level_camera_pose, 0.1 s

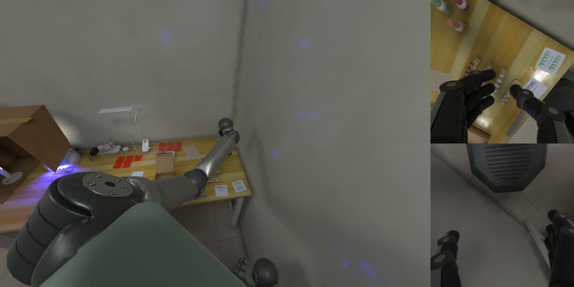R 161 853 47, 0 100 0, -80 0 59, 126, tips 0 -75 145, 23 74 147, 0 74 147, -23 74 147. L 58 662 621, 3 99 15, 54 11 -83, 21, tips 0 20 145, 23 -19 147, 0 -19 147, -23 -19 147. Camera 1633, 0 69 72, 100 0 0
R540713262500600500420500559126t500500500i500500500m500500500r500500500 L515665405503599515554511417021t500500500i500500500m500500500r500500500

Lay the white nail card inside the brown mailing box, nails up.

L518664395495596528523529407022
